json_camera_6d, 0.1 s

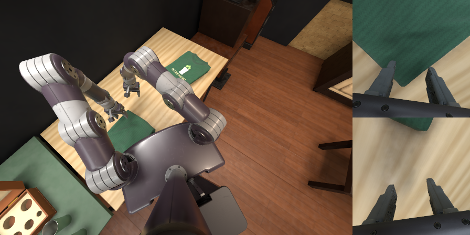R -304 -166 848, -17 35 92, -98 -2 -18, 57. L -367 -8 792, 3 42 91, -100 5 1, 56. Base. Camera 836, 0 -35 -94
{"right": {"position": [-0.304, -0.166, 0.848], "rotation": [0.040, 0.938, -0.345, -0.984, -0.023, -0.177], "gripper": 0.057}, "left": {"position": [-0.367, -0.008, 0.792], "rotation": [0.039, 0.904, -0.425, -0.999, 0.048, 0.011], "gripper": 0.056}, "base": [0.000, 0.000, 0.000]}

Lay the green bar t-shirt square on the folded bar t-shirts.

{"right": {"position": [-0.286, -0.152, 0.847], "rotation": [0.127, 0.930, -0.344, -0.978, 0.061, -0.198], "gripper": 0.057}, "left": {"position": [-0.365, -0.013, 0.796], "rotation": [0.126, 0.898, -0.422, -0.992, 0.126, -0.027], "gripper": 0.056}, "base": [0.000, 0.000, 0.000]}
